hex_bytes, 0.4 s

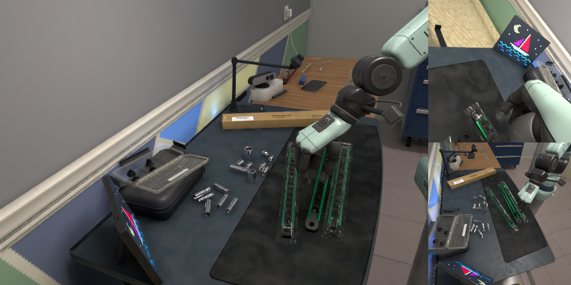R 191 418 604, 0 100 0, -98 1 -20, 10, tips 15 29 124, 15 64 125, 6 44 74, -10 40 66, -21 39 59. Camera 561, -3 47 88, 100 5 0

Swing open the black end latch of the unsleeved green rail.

7607AD9947F2808B97E5C800800800800800800800800800800800800800800800
